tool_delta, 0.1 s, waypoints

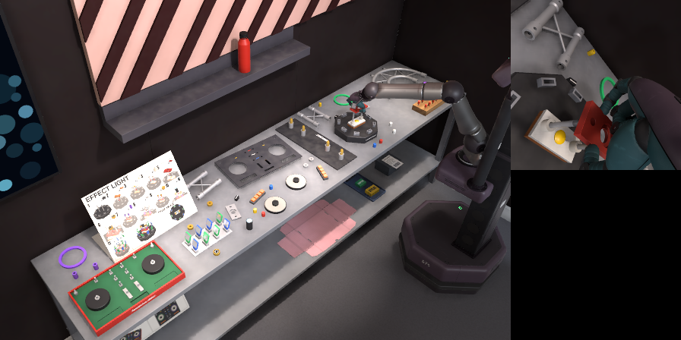R 513 1449 2079, 26 94 22, -60 -2 80, 24, tips 15 20 106, 16 74 107, 7 45 63, -10 43 56, -22 42 51. Base. Camera 1588, -1 67 75, 100 1 0

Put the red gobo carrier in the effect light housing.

R501500505500500501486t501508498i501491497m500499500r500499500l501500500 B500500500
